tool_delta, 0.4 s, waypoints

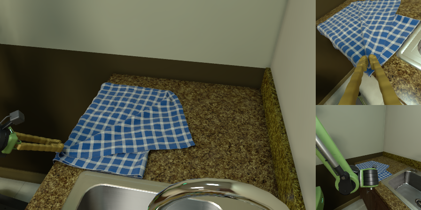R -291 585 598, 56 65 52, 64 6 -77, 2. Camera 1555, 0 59 81, 100 0 0

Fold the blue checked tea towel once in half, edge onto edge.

R466488514501498500498
